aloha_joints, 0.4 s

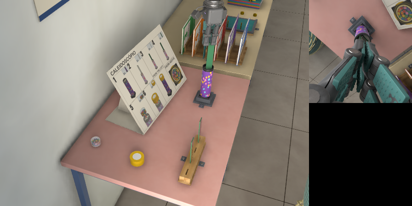R joints 156 61 41 111 -61 -92 11, 606 -395 306, 0 -1 -100, 45 -89 1, 2. Torso joints 492. Camera 460 725 964, 24 -71 -66, -95 -31 -1
[2.720, 1.057, 0.719, 1.939, -1.057, -1.614, 0.199, 0.01, 0.492]

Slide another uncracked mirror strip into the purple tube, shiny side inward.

[2.709, 1.068, 0.700, 1.964, -1.078, -1.583, 0.207, 0.00, 0.492]
